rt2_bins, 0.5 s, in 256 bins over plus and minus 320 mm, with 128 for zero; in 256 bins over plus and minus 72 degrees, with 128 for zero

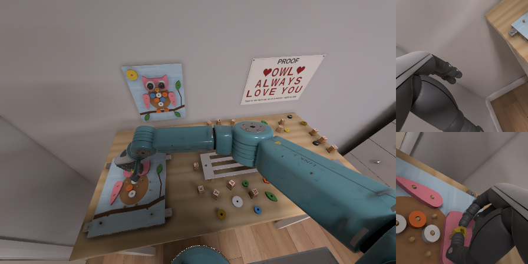R 450 199 43, 1 0 -100, 39 92 0, 4, tips 18 32 107, 19 59 108, 7 44 63. L 282 468 167, 0 0 -100, -98 -17 0, 96, tips 15 12 123, 21 -106 124, 4 -106 125. Base. Head -9 46. Camera 166 -12 518, 69 -10 -72, -15 -99 0

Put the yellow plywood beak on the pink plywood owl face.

0 128 128 127 128 129 125 255 128 128 128 128 128 128 128 128 128 128 128 128 128 128 128 0 128 128 128 128 128 128 128 128 128 128 128 128 128 128
